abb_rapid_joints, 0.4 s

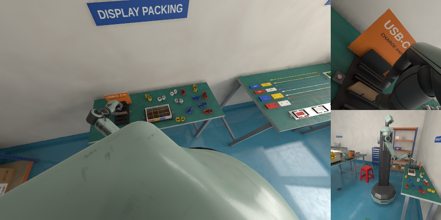R joints -109 24 83 -42 -84 42, 19 628 851, 28 2 -96, 51 84 16, 4, tips 20 40 149, 21 73 150, 8 53 90, -13 49 79. Torso joints 632. Base. Head 56 59. Camera 68 56 1597, 29 43 -85, 83 -56 0
MoveAbsJ [-108.7,24.1,83.2,-42.3,-83.5,42.3], vmax, fine, tool0;
g_MoveTo 4.3;
Set_thumb [19.9,39.5,148.9];
Set_index [21.3,73.2,150.0];
Set_middle [7.7,52.6,89.7];
Set_ring [-13.4,48.6,79.3];
Set_torso [632.3];
Set_base [0.0,0.0,0.0];
Set_head [55.7,58.7];

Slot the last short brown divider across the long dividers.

MoveAbsJ [-108.6,23.5,79.7,-42.7,-80.4,45.1], vmax, fine, tool0;
g_MoveTo 0.0;
Set_thumb [18.9,44.6,148.9];
Set_index [21.3,69.2,150.0];
Set_middle [7.6,52.6,89.9];
Set_ring [-13.3,48.6,79.4];
Set_head [55.6,58.7];
